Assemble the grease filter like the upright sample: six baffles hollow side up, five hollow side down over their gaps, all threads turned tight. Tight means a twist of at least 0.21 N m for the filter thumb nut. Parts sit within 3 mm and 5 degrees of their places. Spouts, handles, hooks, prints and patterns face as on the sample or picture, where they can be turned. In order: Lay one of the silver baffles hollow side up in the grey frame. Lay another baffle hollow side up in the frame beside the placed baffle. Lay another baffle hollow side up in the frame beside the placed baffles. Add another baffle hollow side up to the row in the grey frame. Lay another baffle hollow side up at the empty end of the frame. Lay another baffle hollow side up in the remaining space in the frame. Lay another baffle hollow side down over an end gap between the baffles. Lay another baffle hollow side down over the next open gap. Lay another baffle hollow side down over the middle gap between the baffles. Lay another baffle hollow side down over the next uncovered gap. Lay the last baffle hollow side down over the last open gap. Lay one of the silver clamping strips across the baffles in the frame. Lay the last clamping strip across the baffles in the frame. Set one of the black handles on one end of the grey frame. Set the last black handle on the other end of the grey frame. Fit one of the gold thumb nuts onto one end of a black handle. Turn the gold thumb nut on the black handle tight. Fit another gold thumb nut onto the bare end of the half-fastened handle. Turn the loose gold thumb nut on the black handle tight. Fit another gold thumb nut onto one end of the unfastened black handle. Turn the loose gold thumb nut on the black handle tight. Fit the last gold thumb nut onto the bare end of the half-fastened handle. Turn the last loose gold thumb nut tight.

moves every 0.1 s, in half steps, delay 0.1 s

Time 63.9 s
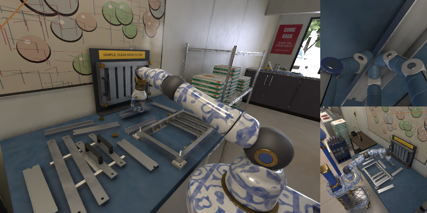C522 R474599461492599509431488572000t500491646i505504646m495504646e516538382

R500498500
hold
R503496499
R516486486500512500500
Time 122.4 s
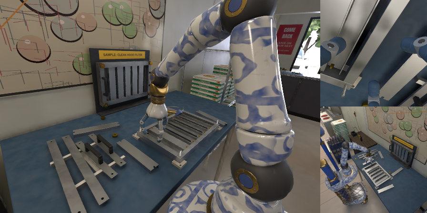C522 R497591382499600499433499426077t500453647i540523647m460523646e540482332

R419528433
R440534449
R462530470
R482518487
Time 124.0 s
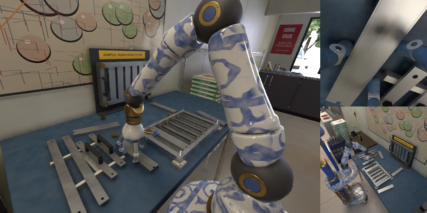C522 R480606368499600499433498426059t500462647i532520647m468520647e529487336

Rt500508497i491494497m508494497
Rt500511497i488492496m511492496
Ri491493497
Rt500514497i491492497m510492497
Rm507492498
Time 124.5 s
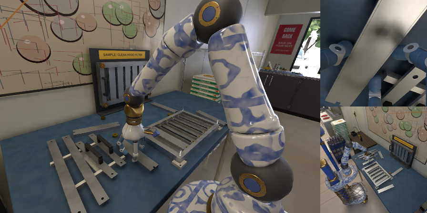C522 R480606368499600499433498426050t500462646i525518645m474518644e529487336

hold
R500498500i495491498
R500488500
R500474500i496491498m504491498
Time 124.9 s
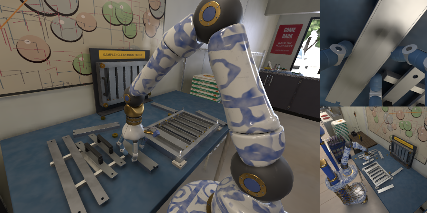C522 R480606369498600499433498426048t500463647i523518645m476518645e529487335

R501470498
R500472500
R500482500i497490498m503490498
hold
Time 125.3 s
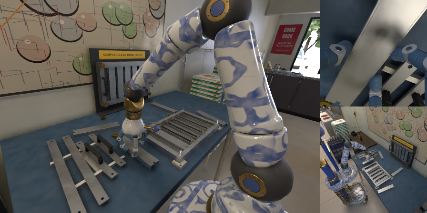C522 R480600368498600499433498426048t500462647i524517645m476517645e531485333

hold
hold
R503474502
R509446508
R530430528i498490498m502490498
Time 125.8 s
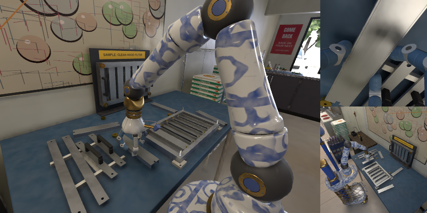C522 R481596369498600499433498426048t500462647i524517645m476517645e534484331

R554432550498498499500
R575454565498498496500
R586482574
R591496580499500497500
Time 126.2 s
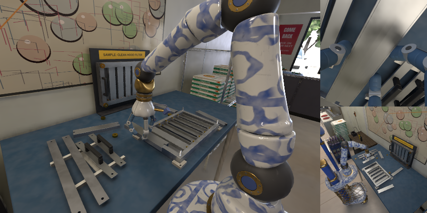C522 R493585380499600498434498425048t500462647i524517645m476517645e542481330

R593500581499500494500i499490498m501490498
R591500580
R591502580500500496500
R582518572
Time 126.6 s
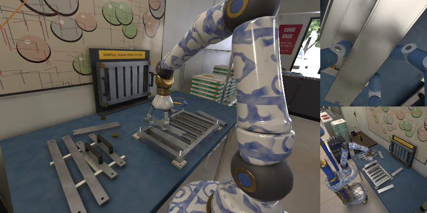C522 R513585397502600497434499425048t500462647i524516645m475516645e545483337

R568534561499500497500
R542546538
R518546516
R505530503
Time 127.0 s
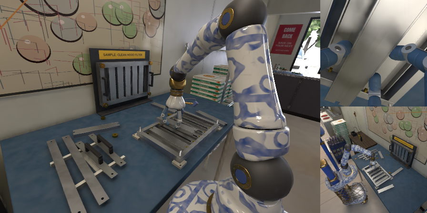C522 R526593407503600496434499425048t500462647i524516645m475516645e545487346

hold
hold
hold
hold
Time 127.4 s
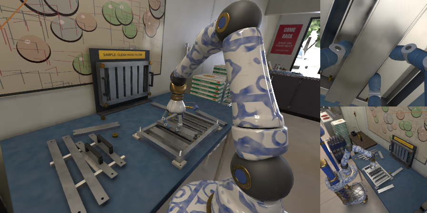C522 R526595408503600497434499425048t500462647i524516645m475516645e545487346

R499504497501500498500t500515496i500490499m500490499
R499510497
R499512497503500499500
R500510500
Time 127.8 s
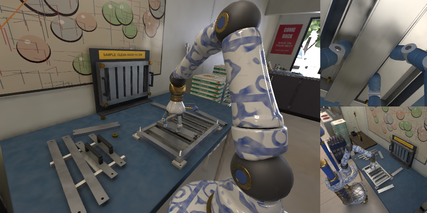C522 R526597407504600497434501425049t500462647i524516645m475516645e544487346

R499506502
R497506505
R496508502
R500510500501500503500
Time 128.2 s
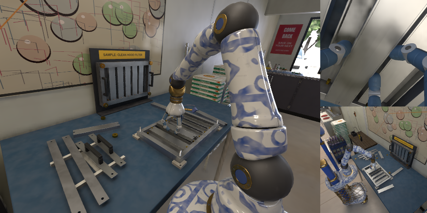C522 R526599408504600498434501425049t500462647i524516646m475516645e544488347

R501512498504500505500
R504512498506500506500
R502512497
R501510498
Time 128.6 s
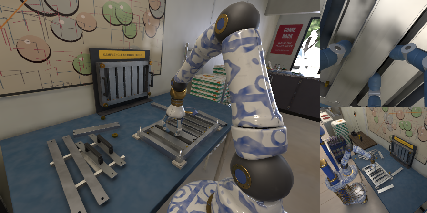C522 R526602407500600501433501425049t500461647i524516646m475516645e545488347

R500512500
R500512500502500501500
hold
hold
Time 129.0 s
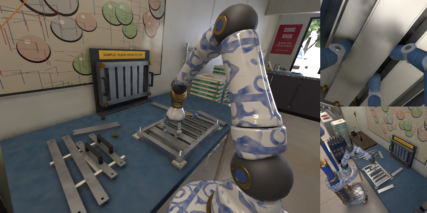C522 R526604407500600501433501425049t500461647i524516645m475516645e545488348

Rt500512497i500493499m502495499
Rt500504499i500498500m500498500
R502498501t500499500i501500500m499500500
R503496502t500499500i501500500m498500500
R501494503t500498500i502500500m498500500
R501488503t500498500i503500500m497500500
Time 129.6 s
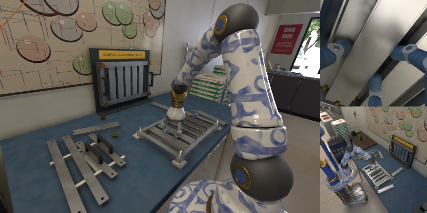C522 R526603408500600501434501425053t500459647i525518646m474518646e545488348

R502480501t500495500i508502500m492503500
R497472501500498500500t500499499i509502500m492502500
R481466500500492500500t500495500i512504501m489504501
R458462500500484500500t500495500i510504501m491504501
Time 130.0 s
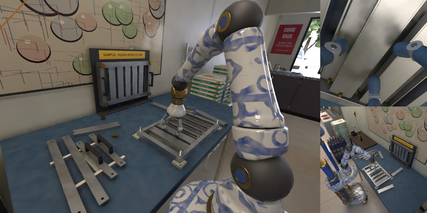C522 R525598408500600502435501424066t500456647i534520646m466520646e545487345

R429454501500474500500t500497500
R405450502503466499500
R388458501503460499500
R381470502502456501500
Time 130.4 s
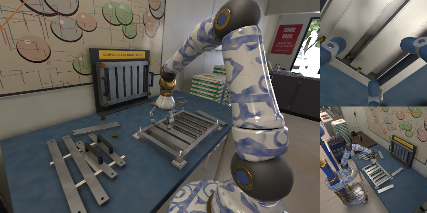C522 R506588408500600503455503411077t500453647i540523647m460523647e541487344

R379484502502454501500
R376494503503454502500
R376500503503454502500
R374502502502454504500
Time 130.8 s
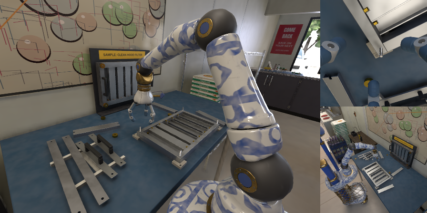C522 R479586409499600504488504401077t500453647i540523647m460523647e530494351

R377502501502456504500
R376504503505454503500
R376516503505454503500
R381528502502456504500
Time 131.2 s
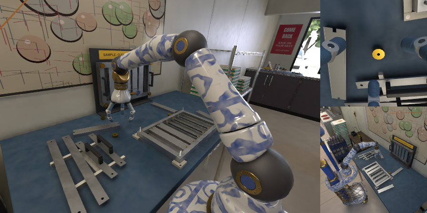C522 R453587410496600505522506403077t500453647i540523647m460524647e516507357

R390542502502460504500
R399552503502462504500
R423550502503472502500
R450538502503482502500
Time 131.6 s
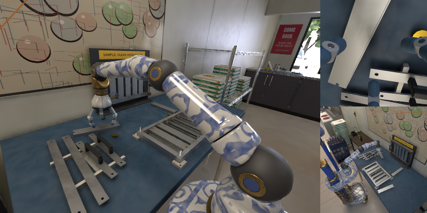C522 R432596410494600505547507412077t500453647i540523647m460524647e501528360

R476520501502490504500
R492508502
hold
hold
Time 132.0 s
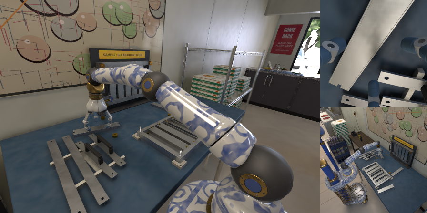C522 R428599410492600505551508414077t500453647i540523647m460524647e499532360

R497514505500502500500
R495530508
R495536508
R498528503t500503500i498499500m502498500
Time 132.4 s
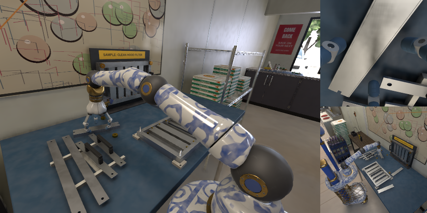C522 R428604412493600505550508414077t500453647i540523647m460524647e498536361

R499516502t500509500i493496500m507496500
Rt500512500i490494500m510494500
R500502500t500512500i489494500m510494500
Rt500501500i496498500m503498500
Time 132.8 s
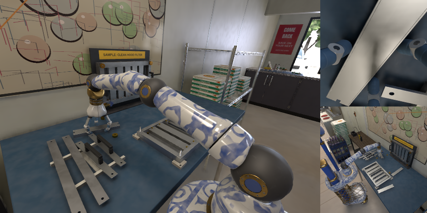C522 R427606412492600505550508414060t500462647i533519647m468519647e498537361

Rt500504499i497497499m503497499
Rt500508497i493494497m508494497
Rt500512496i490492496m511492496
Rm509492497
Rt500515496i492491497m508491497
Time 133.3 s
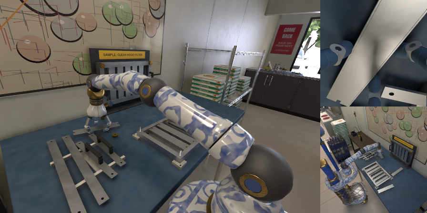C522 R427606412492600505550508414052t500463646i527518645m473518645e498537361

Rt500514497i491492497m509492497
hold
R500496500
R504484498
R505472496
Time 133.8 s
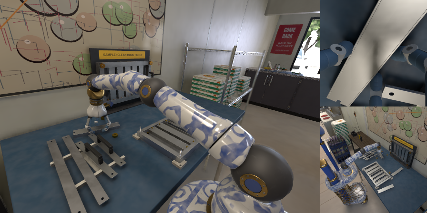C522 R427606412493600505550508414048t500463647i523518645m477518645e498536361

R506464494
R505468496
R504480498
hold
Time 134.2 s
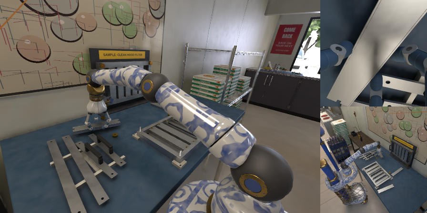C522 R428600411492600505550508414048t500463647i523518645m477518645e499532361

hold
hold
R525484501500508500500
R552468504501518498500
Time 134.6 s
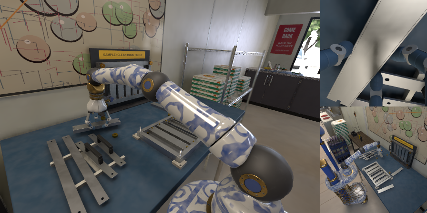C522 R430599411493600505548508413048t500463647i523518645m477518645e501529361

R585454508501528498500
R605454509498536499500e570398482
R621462510498540499500e573404477
R628472509499542497500
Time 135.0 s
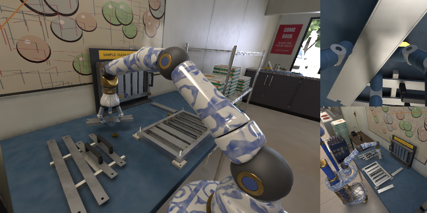C522 R451590413494600507525508404048t500463647i523518645m477518645e515508358

R632484511499544497500
R634492512499546497500
R635498511498546496500
R630498510498544496500
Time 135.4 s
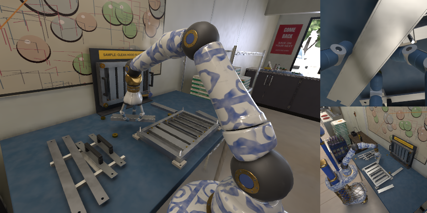C522 R480588415498600508492508401048t500463647i523518645m477518645e530495352

R630498510498544496500
R632500511500544496500
R632504511499542497500
R629510512498542496500
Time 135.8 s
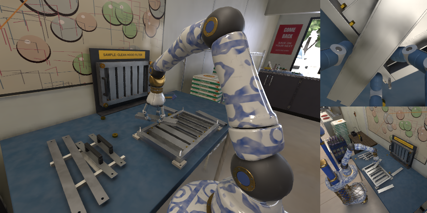C522 R508589416502600508461508408047t500463647i523518645m477518645e540489348

R626520513498542496500
R617526512499540497500
R592526508499532497500
R562522503499520497500
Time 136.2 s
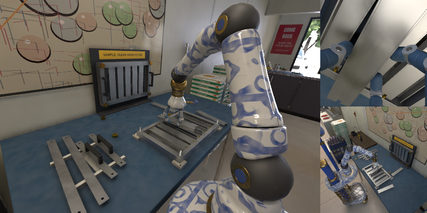C522 R532594418505600506437507423047t500463647i523518645m477518645e546488349

R532512501499510497500
hold
hold
hold
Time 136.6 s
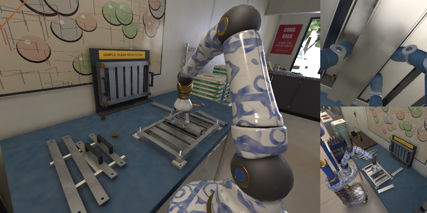C522 R537595418506600505434508426047t500463647i523518645m477518645e547488349

hold
R500500500
R500502500
R500506500
R500510500
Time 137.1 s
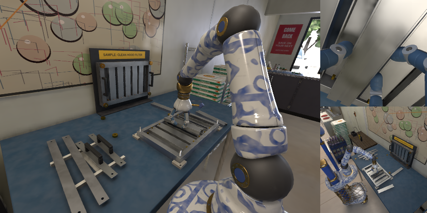C522 R537596418506600505434508426047t500463647i523518645m477518645e547489350

R498510499
R497508501
R496506502
R497508505503500499500
